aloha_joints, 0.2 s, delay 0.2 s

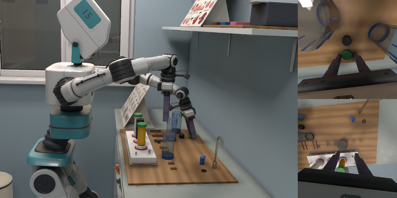R joints 120 36 -106 88 -67 93 -119, 490 -195 221, 0 0 -100, -20 -98 0, 58. L joints 94 2 -124 36 -70 60 37, 704 116 27, 31 2 -95, -8 100 0, 52. Torso joints 327. Base. Camera 252 -1618 619, 11 97 -22, 99 -10 5
[1.645, 0.033, -2.167, 0.630, -1.224, 1.042, 0.654, 0.41, 2.091, 0.635, -1.856, 1.542, -1.161, 1.618, -2.081, 0.45, 0.327, 0.000, 0.000, 0.000]

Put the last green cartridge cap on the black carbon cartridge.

[1.663, 0.038, -2.161, 0.640, -1.221, 1.057, 0.654, 0.27, 2.074, 0.612, -1.851, 1.487, -1.169, 1.625, -2.144, 0.45, 0.327, 0.000, 0.000, 0.000]
